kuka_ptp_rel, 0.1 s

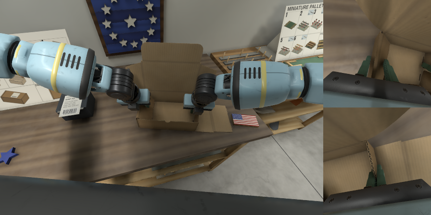R joints 120 25 -116 97 72 -61 82, 549 -114 21, 29 -1 -96, -2 -100 0, 2. L joints 130 29 -124 109 67 -50 92, 533 113 62, 38 -13 -91, -1 -99 14, 36. Torso joints 412. Base. Head 4 53. Camera 182 5 511, 61 4 -79, 7 -100 0

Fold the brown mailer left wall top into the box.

R: PTP_REL {A1 0.06, A2 -0.02, A3 0.04, A4 -0.01, A5 0.05, A6 -0.06, A7 -0.03}
R: GRIP(0.0)
L: PTP_REL {A1 -1.76, A2 -0.47, A3 0.23, A4 -0.36, A5 -3.17, A6 -1.88, A7 1.26}
L: GRIP(31.2)
